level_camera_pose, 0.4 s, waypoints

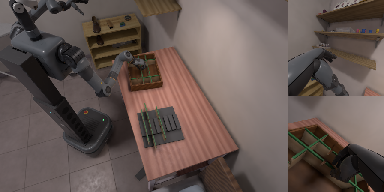R -44 1102 1068, 10 99 1, 97 -10 21, 13, tips 17 32 123, 25 62 124, 6 61 124, -13 40 65. L -471 689 1324, 84 54 5, -19 38 -91, 96, tips 17 13 122, 29 -106 123, 6 -107 125, -18 -107 121. Base. Camera 1187, -1 82 57, 100 2 0
R489776517510599501597490521013t500500500i500500500m500500500r500500500 L382672581584554505481538409096t500500500i500500500m500500500r500500500 B500500500

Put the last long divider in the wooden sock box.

R491769501509600501597491522013i501501500r500500501
